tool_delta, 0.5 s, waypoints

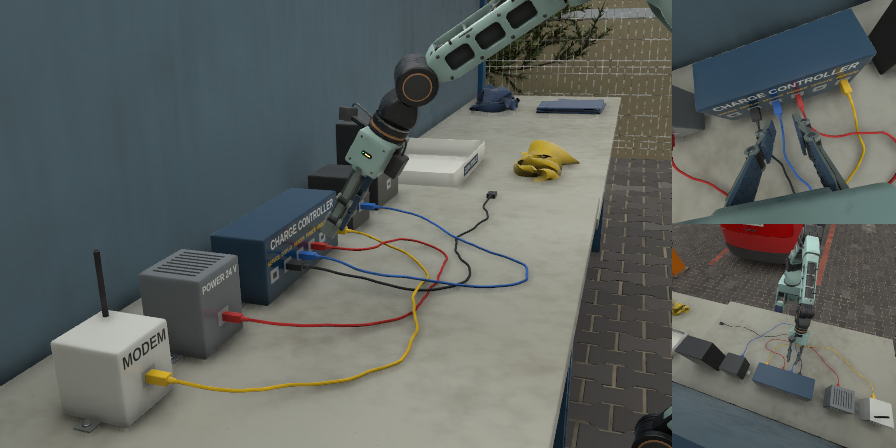R -11 375 1179, -46 86 21, 41 0 91, 33. Base. Camera 1345, -1 31 95, 100 4 0

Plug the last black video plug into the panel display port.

R455693484473499546500 B500500500
